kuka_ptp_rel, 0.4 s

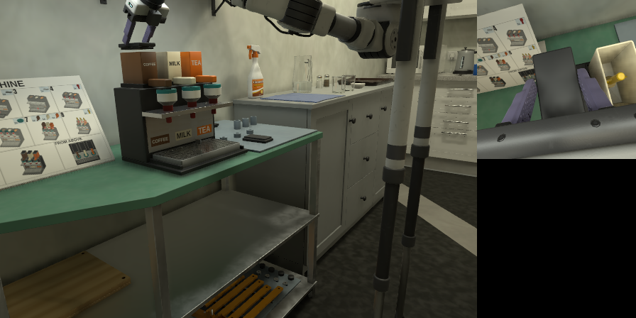R joints -82 98 71 60 78 74 21, 769 497 1164, 64 -1 -77, -1 -100 0, 57. Torso joints 667. Base. Camera -132 1164 1103, 60 -75 -27, -79 -62 -3

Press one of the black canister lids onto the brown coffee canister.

PTP_REL {A1 -0.46, A2 -1.12, A3 0.67, A4 1.45, A5 0.60, A6 -1.14, A7 -0.45}
GRIP(46.7)
